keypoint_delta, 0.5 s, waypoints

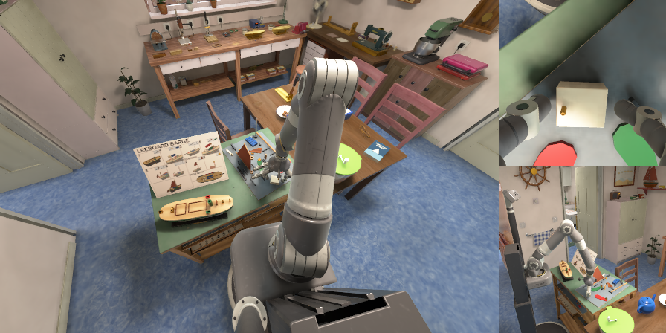R 147 826 499, -4 100 -9, -98 -3 18, 66, tips 0 -46 175, 30 125 157, 0 44 178, -30 125 157. Camera 869, 0 82 58, 100 0 0

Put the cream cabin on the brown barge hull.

R500507500495500501505500499t500506500i500500500m500495500r500500500
